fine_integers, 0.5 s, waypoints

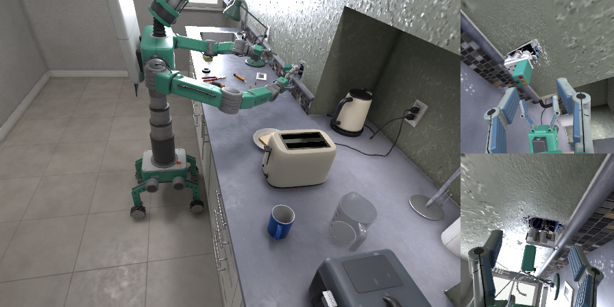R 783 -134 1093, 79 60 13, 8 12 -99, 88. L 700 -1 1158, 93 -32 -16, 7 -26 96, 54. Base. Camera 108 -1469 1701, 20 74 -65, 98 -19 8
78296,-13357,109276,-13057,6857,-7084,8813,70025,-123,115752,16220,9002,10573,5427,0,0,0

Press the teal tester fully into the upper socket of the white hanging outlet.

done
